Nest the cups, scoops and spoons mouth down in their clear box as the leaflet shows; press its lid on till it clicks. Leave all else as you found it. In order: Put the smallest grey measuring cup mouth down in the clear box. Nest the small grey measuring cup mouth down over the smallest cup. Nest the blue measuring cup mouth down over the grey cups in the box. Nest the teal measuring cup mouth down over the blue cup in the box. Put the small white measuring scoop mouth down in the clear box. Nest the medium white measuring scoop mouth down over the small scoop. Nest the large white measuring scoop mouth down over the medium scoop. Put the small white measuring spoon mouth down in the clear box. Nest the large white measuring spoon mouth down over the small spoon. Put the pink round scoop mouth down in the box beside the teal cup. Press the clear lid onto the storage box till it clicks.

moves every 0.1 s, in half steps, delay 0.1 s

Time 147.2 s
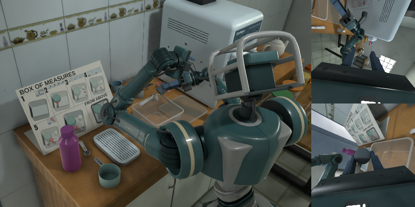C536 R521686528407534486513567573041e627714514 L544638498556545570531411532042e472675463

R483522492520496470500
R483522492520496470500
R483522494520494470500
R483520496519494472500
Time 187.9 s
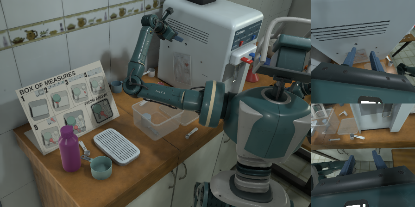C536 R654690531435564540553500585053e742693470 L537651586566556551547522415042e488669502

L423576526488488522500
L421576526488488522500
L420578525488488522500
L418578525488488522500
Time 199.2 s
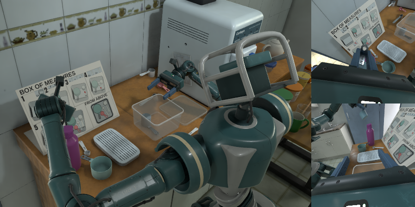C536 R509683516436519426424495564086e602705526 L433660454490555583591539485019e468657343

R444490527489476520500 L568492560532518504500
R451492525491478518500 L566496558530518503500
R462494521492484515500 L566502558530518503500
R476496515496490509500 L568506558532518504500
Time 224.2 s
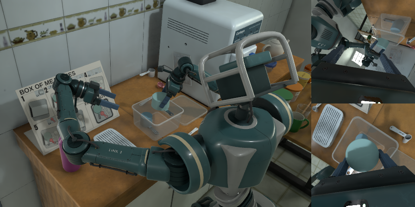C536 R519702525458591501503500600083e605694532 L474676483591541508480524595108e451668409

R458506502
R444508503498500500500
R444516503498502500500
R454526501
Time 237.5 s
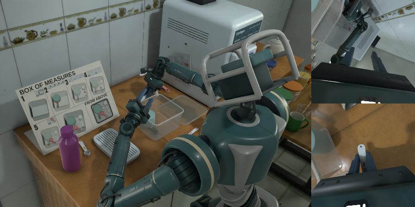C536 R500726568461589476448500585020e580682534 L506686516539475589448415499051e478720394

R502416467486490523500
R503416462483488527500
R502412459481488528500
R502412459480488530500
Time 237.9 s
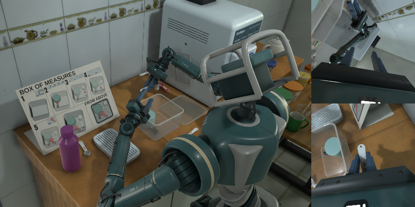C536 R501710561449578465442499582020e587683537 L506686516539475589448415499051e478720394

R504412460482488531500
R503412462483490529500
R504410460481488528500
R506412460481488528500e503512497
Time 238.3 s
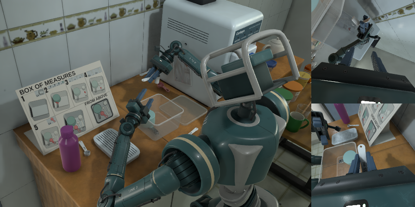C536 R502688551436557448435496576020e593685539 L506686516539475589448415499051e478720394

R505416462482488531500
R506422460482488531500
R506440460483488529500
R506460460483488529500
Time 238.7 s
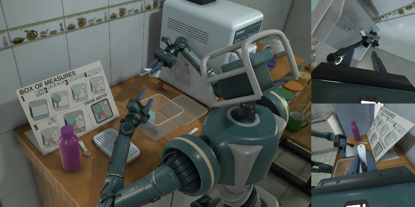C536 R504671543431535436430491571020e593689538 L506686516539475589448415499051e478720394

R507480463481488528500
R507494463481490528500
R510498461482490531500
R510498461482488531500
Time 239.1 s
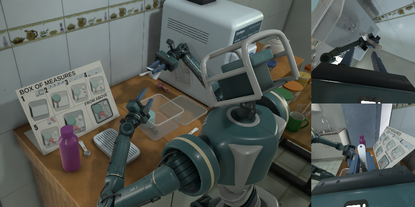C536 R505668535431513429427485567020e594697535 L506686516539475589448415499051e478719394

R509498463483488529500
R509498463483488529500
R511496464483488529500
R513498464483488529500
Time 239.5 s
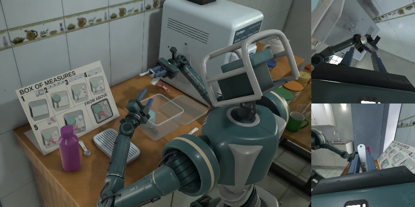C536 R508668526439485422426477563020e593710526 L506686516539475589448415499051e478719394

R513498466483490527500
R512498470484490525500
R508498477489492518500
R504500484493496511500
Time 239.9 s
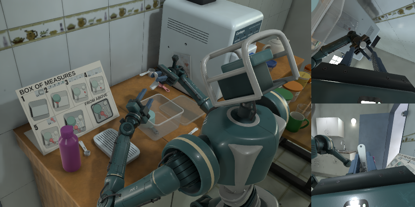C536 R510667520448467421426471561020e591716520 L506686516539475589448415499051e478719394

R504500493497498505500
hold
hold
hold
hold
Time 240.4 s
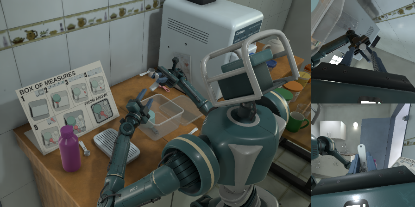C536 R511667519451464421426469560020e590718518 L506686516539475589448415499051e478720394

hold
hold
L500500498
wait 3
L505498505502500500500
L510494511
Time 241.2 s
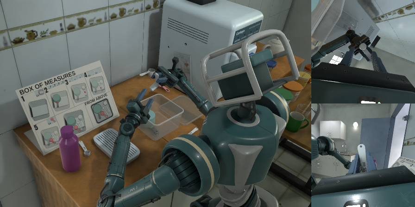C536 R511667519451464421426469560020e590718518 L506686516539475589448415499051e478720394

L516490520502500499500
L519488530504498499500
L522488536
L518488537
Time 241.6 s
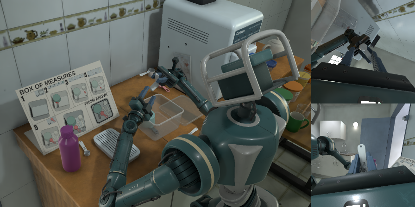C536 R511667519451464421426469560020e590718518 L510683521538472588447415496051e479720402

L510490527
L506496516
L504498507
hold
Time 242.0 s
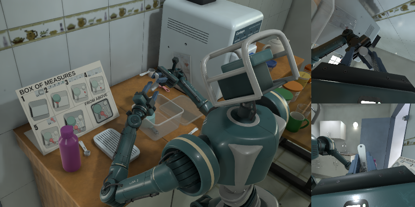C536 R511667519451464421426469560020e590718518 L512682526538472588447415496051e478718406

hold
L498500500500500500464
hold
hold
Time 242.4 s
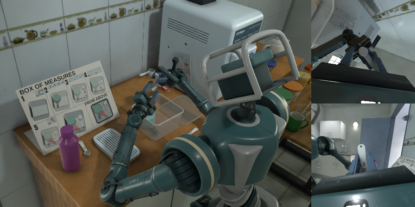C536 R511667519451464421426469560020e590718518 L512681526538472588447415496048e478718406

hold
hold
hold
hold
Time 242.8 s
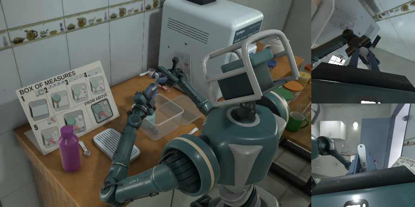C536 R511667519451464421426469560020e590718518 L512682526538472588447415496024e478718406

hold
R500502500500500500512
hold
hold
hold
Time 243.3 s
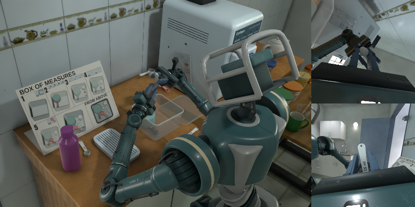C536 R511667519451464421426469560032e590718518 L512681526538472588447415496023e478718406

R501500502
R506502510 L499504496500502502500
R515506516 L498506491499502504500
R532514514 L497508489498502510500
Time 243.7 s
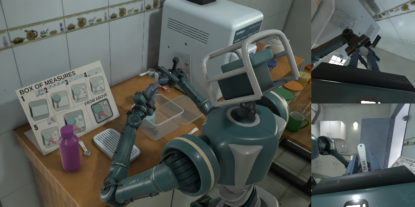C536 R512668521450464421426469560032e591718518 L512682525539473588449414496023e478718405

R549518508 L500510490496506516500
R568518492 L504510499496510524500e473470502
R580516475 L507512506495510530500e468458511
R585514463e566542465 L508512508494510533500
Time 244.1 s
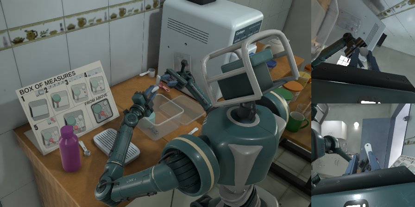C536 R524672520450464421426469560032e599722517 L512684525546481587461408501023e475715404

R587514458 L508512508493512535500
R584514459 L506512510494512533500
R578512462 L508512510494512533500
R559508471500498502500 L508512508494512533500
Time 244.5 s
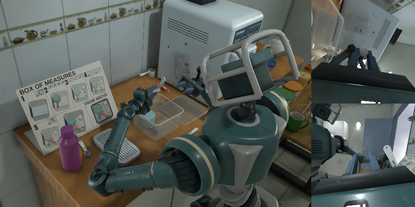C536 R542675512450464421427470561032e614730509 L514687527556498583487401507023e469706408

R537506482 L508512508492512533500
R518504492 L506514510492510533500
L506512510493510535500e485454525
L506512508493512535500e489454526
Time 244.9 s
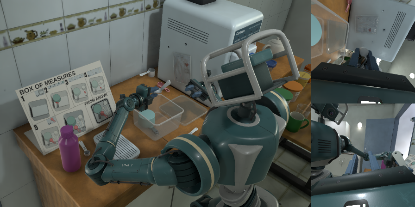C536 R549676508450464421427469560032e622733505 L516690529561518577513402512023e466697413

L504512507494512533500e493458527
L504514509494512533500
L504514509494512533500
L504512509494510533500
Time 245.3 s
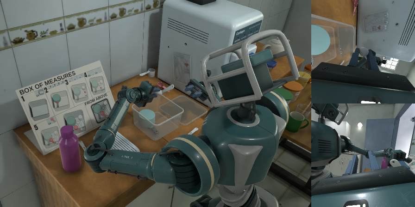C536 R549676508451464421426469560032e622733505 L517693531561538570540409514023e464688419

L504512507494510533500
L504510507494512533500
L504510507492512533500
L502512509492512533500
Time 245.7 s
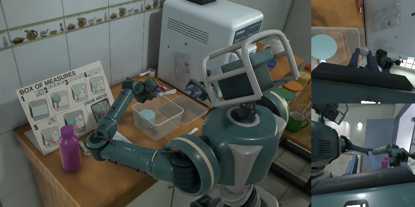C536 R549676508451464421426469560032e622733505 L518696533553558562566426513023e465678428

L502512509494512533500
L502512509494510533500e513460530
L502510509493510535500e515454531
L502510509493512535500
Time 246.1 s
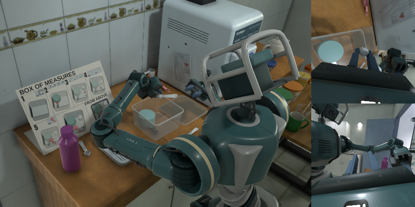C536 R549676508451464421426469560032e622733505 L519699534541573555584446510023e469670434

L500510508494512533500
L500510508494512532500
L502510509494510533500
L502508509493510535500
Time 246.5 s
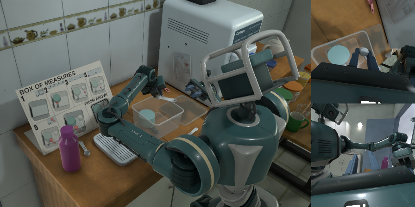C536 R549676508451463421426469560032e622733505 L519701536527583549594466505023e472665439

L500508508494512533500
L500508508494512532500
L500506508495510530500
L500504506497506522500
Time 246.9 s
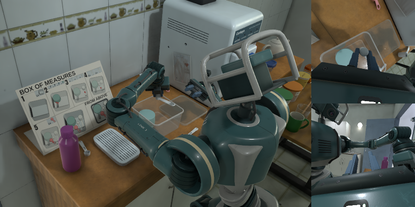C536 R549676508451464421426469560032e622733505 L519703538509590544600491497023e478659446

L499504504497504514500
hold
hold
hold
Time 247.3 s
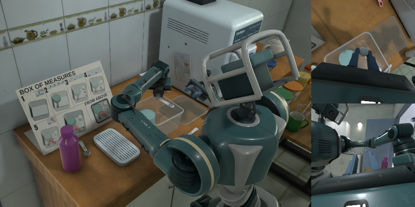C536 R549676508451463421426469560032e622733505 L519704539502591542600500494023e482657449

L504504509500502502500
L508514518
R500500500 L509532523497504503500
L507548522495504503500
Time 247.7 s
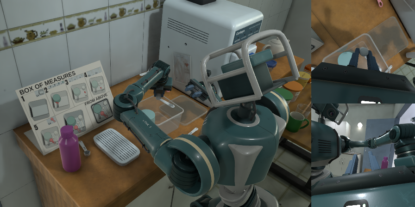C536 R549676508451464421426469560032e622733505 L520707542502591541600502493023e485659452

L504564516e517528515
L503574505e505532505
L500576500e500534500
R500500500 L500572500
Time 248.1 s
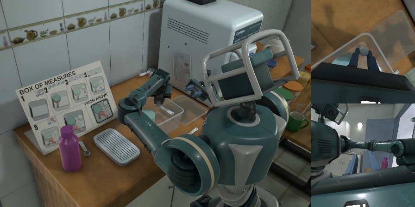C536 R549676508451464421426469560032e622733505 L521723544502592539600502492023e487666454

L500558500
L500542500
L498532500
L498526500
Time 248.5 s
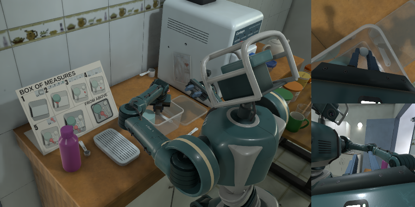C536 R549676508451464421426469560032e622734505 L521733544502592539600502492023e488671454

L500516500
L502510500
hold
hold
L500500500
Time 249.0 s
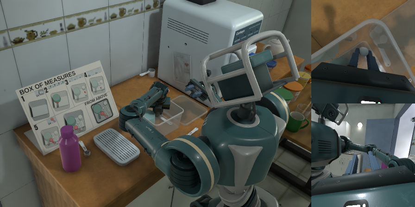C536 R549676508451464421426469560032e622733505 L520735544502592540600501492023e488673454

hold
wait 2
L500500500500500500510
L500500500500500500506
hold
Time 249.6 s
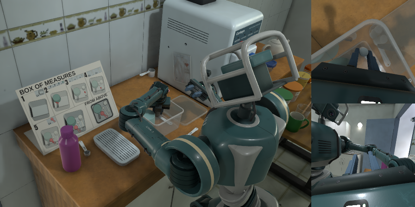C536 R549676508451464421426469560032e622734505 L521735544502592539600502492030e488673454

hold
hold
L500498500
L500494500
L500478498
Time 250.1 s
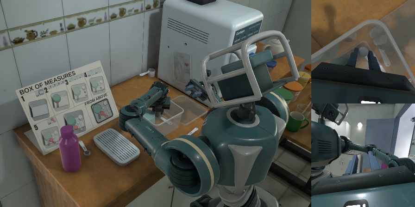C536 R549676508451464421426469560032e622734505 L521734544502592539600502492029e488672454

L500458500
L500436500
L502418500
L500406498
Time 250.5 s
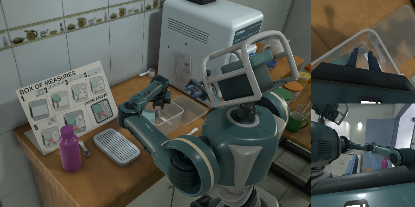C536 R549676508451463421426469560032e622734505 L520724544502592540600502492029e487668454

L498402493e495446495
L489410479e482448481
L477426459e465460467
L466442438e448470450
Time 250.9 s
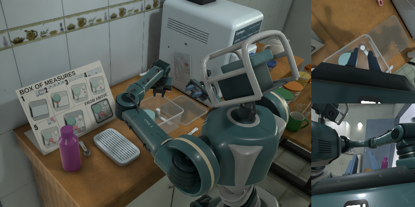C536 R549676508451463421426469560032e622734505 L518702539501592539600502492029e483655450

L459454424e440474436
L455462417e438478425
R500500498500500500508 L453464414
R509500490 L451462414
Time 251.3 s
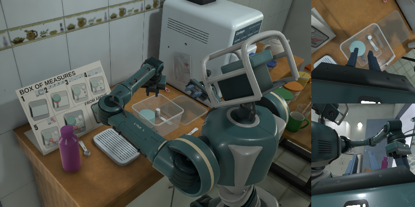C536 R549676508451464421426469560035e622734505 L508692521501592540600502492029e470650434

R520500478 L452462412
R534500463 L455466415
R547498450 L460468422e470490422
R545498451 L467476440e480492439
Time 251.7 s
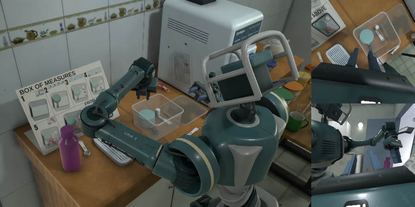C536 R555676502450464421427469560040e626735501 L499685505501592540600502492029e463649420

R534500463 L479484462e487498460
R517502482 L488494481e493498478
R506500493 L496498493500502500500
hold
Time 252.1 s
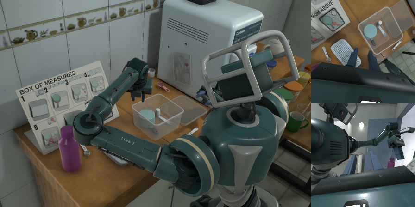C536 R561676495450464421427469561040e633736494 L495682498501592540600502492029e459648411

hold
hold
B500499495
B501497483
B502494468
